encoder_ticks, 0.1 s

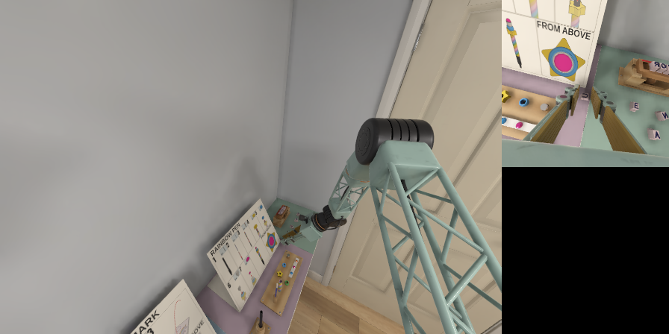R joints -19 59 100 75 39 -146, 750 463 38, -8 61 -79, 99 13 0, 32. Torso joints 163. Base. Camera 57 260 863, 75 49 -45, 54 -84 0
1832,2718,3188,2897,2487,385,32,163,0,0,2048

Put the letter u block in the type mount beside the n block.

1832,2718,3188,2897,2487,385,2,163,0,0,2048
